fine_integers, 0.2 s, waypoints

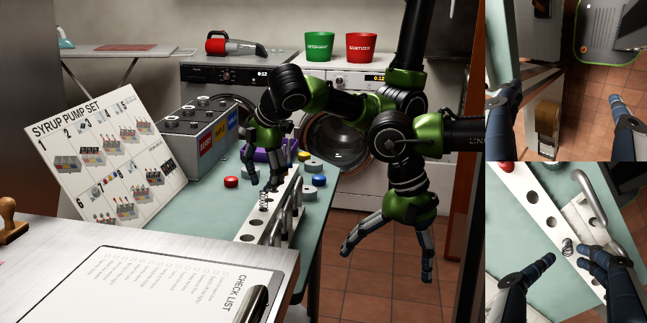R 399 17 894, 0 0 -100, -84 54 0, 31, tips 0 -25 146, 12 24 147, -12 23 147. L 130 219 846, 25 0 -97, -97 3 -25, 126, tips 0 75 145, 12 -74 147, -12 -74 147. Base. Camera 181 1076 1340, 23 -91 -34, -97 -24 -1
39862,1728,89447,-15008,27570,-18,3069,0,-2451,14591,1152,2360,14676,-1151,2296,14654,12976,21900,84576,-20557,21125,-2653,12610,0,7520,14543,1152,-7403,14656,-1152,-7403,14656,0,0,0

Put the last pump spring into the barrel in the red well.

39905,1732,87376,-15035,27549,-9,2155,0,-1901,14591,1152,1860,14676,-1151,1846,14654,12990,21883,84579,-20557,21128,-2635,12610,0,7519,14543,1151,-7410,14652,-1151,-7410,14652,0,10,1
